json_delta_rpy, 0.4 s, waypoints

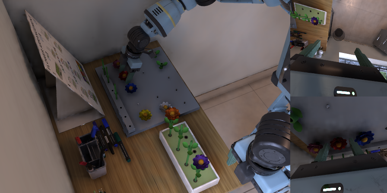R 519 -514 51, 34 -1 -94, 1 100 0, 64. L 501 208 466, 0 0 -100, 0 100 0, 110. Base. Camera 812 362 1178, -24 -53 -81, -91 41 -1

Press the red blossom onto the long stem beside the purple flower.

{"right": {"position": {"x": 2.3, "y": 0.1, "z": -9.8}, "rotation": {"roll": -0.1, "pitch": -0.1, "yaw": 0.0}}, "left": {"position": {"x": -0.1, "y": 0.0, "z": 0.3}}, "base": {"forward": -0.2, "left": -0.2, "turn_left": 0.0}}
